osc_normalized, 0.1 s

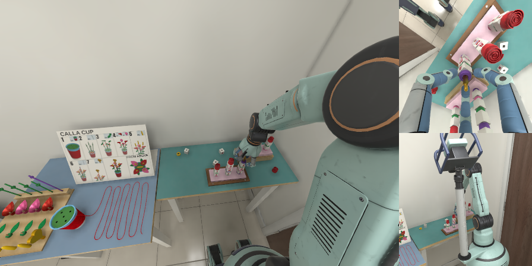R 386 -71 954, 4 0 -100, 99 15 4, 35, tips 0 -26 147, 23 13 147, -22 13 147. Base. Camera 53 199 1523, 69 -9 -72, -13 -99 0

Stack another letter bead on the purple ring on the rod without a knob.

[0.002, 0.000, 0.087, 0.000, 0.000, 0.000, 0.50, 0.000, 0.000, 0.000, 0.000, 0.000, 0.000, 0.000, 0.000, 0.000, 0.000, 0.000, 0.000]
